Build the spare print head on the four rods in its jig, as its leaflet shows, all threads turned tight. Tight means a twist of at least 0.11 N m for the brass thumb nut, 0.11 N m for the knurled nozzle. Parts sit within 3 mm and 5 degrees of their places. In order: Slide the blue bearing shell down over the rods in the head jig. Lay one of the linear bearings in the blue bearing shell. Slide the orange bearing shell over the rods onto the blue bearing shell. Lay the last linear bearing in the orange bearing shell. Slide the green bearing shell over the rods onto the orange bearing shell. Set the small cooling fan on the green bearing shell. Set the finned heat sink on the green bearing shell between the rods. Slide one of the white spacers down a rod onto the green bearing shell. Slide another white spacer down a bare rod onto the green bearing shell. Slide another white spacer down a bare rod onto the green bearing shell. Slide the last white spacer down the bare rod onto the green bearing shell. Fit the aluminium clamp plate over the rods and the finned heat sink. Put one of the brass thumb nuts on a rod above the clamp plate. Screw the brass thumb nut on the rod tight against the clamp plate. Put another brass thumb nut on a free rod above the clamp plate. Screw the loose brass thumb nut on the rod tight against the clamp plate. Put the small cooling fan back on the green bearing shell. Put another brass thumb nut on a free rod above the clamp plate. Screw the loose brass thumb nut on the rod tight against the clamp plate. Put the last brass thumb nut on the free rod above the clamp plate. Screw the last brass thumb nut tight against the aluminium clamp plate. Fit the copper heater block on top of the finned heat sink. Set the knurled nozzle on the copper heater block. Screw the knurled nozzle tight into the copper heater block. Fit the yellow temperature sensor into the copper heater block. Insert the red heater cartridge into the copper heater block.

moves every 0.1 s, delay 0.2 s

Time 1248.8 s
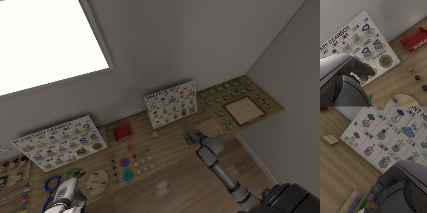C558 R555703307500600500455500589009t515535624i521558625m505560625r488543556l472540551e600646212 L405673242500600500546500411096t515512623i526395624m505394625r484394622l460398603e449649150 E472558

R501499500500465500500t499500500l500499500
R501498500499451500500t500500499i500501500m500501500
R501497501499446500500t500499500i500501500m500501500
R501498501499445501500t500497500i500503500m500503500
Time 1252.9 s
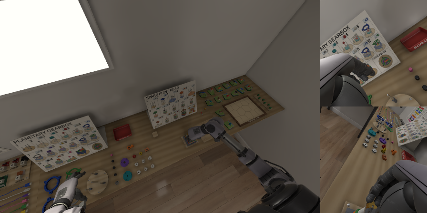C558 R556703307500600500401500483008t514535623i521557624m505559625r488543555l472540551e617637245 L405673242500600500546500411096t515512623i526395624m505394625r484394622l460398603e449649150 E472558

R499500500500521500500t504523491i499489496m500487494
R500501500501520500500
R500501500501520500500t504524490
R500500500500521500500t504526489i499488495m500486493
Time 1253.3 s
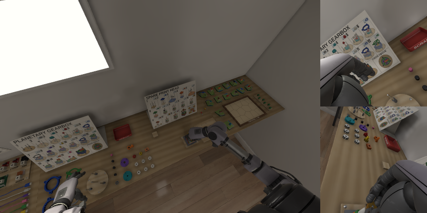C558 R556703307500600499401500511008t514535623i521557624m505559625r488543555l472540551e620635239 L405673242500600500546500411096t515512623i526395624m505394625r484394622l460398603e449649150 E472558

R499500500500520500500t504529487i499486494m500484492
R499501500500520499500t504524491i499489496m500487494
R500501500500521499500t504524490i499490496
R500500500500521500500t504526489i499489495m500486493
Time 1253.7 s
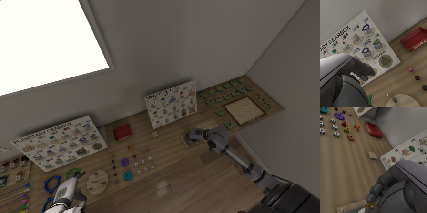C558 R556703307499600500410500543008t514535623i521557624m505559625r488543555l472540551e619636231 L405673242500600500546500411096t515512623i526395624m505394625r484394622l460398603e449649150 E472558

R500500500501518500500t505529486i499487494m500484492
R500500500501513500500t504524490i499490496m500487494
R500501500500508500500
R500500501500506499500m500486493
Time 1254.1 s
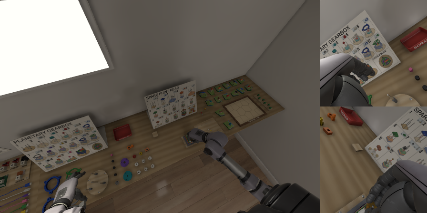C558 R555703307500600500426500567008t514535623i521556624m505559625r488543555l472540551e613640222 L405673242500600500546500411096t515512623i526395624m505394625r484394622l460398603e449649150 E472558

R500500501500507499500t505525489i499489496
R500500500500507500500t505529487i499487495m500484492
R500500500500509500500t506532484i499486494m500482491
R500500501500514500500t506534483i499485493m500481490
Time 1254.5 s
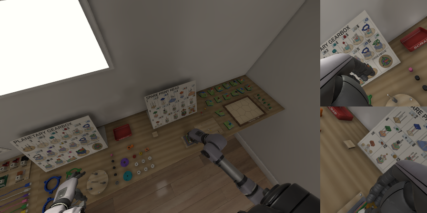C558 R555703307500600500434500575008t514535623i521557624m505559625r488543555l472540551e609642219 L405673242500600500546500411096t515512623i526395624m505394625r484394622l460398603e449649150 E472558

R500501500500515500500
R500501500500509500500
hold
hold
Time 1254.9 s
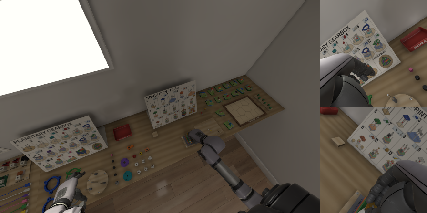C558 R555703307499600500449500586007t514535623i521556624m505559625r488543555l472540551e604645214 L405673242500600500546500411096t515512623i526395624m505394625r484394622l460398603e449649150 E472558

hold
Rt504522491i499492496m500488494
Rt501504499i500499499m500498499
Rt500499500i500501500m500501500
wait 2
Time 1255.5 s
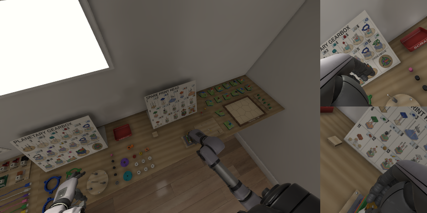C558 R555703307500600500451500587010t513534624i521557624m505560625r488543555l472540551e602645214 L405673242500600500546500411096t515512623i526395624m505394625r484394622l460398603e449649150 E472558

Rt501500500i500501500m500501500
Rt500497500i500504500m500504500
Rt500496500i500505500m500505500
Rm500503500
Ri500501500m500499500r500499501l500500501
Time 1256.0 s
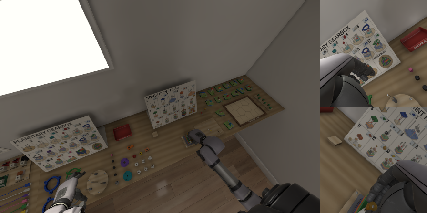C558 R555703307500600500451500587014t513532624i522559624m505563625r488543555l472540551e602645214 L405673242500600500546500411096t515512623i526395624m505394625r484394622l460398603e449649150 E472558

Ri500499500m500499500
hold
Rt501500500i500501501r500499504l500498503
Ri500502501m500501500r500499505l501498505
Rt502500501i500503501r500499505l501498505
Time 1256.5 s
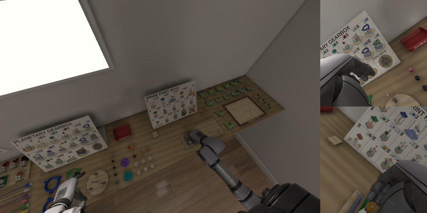C558 R555703307500600500451500587019t513529624i522562624m505564625r488543556l472540552e602645214 L405673242500600500546500411096t515512623i526395624m505394625r484394622l460398603e449649150 E472558

R500499500500492500500r500499505l500499504
R501498500500473500500t501500500r500499504
R502497501500457500500
R502497502500451500500l500500501
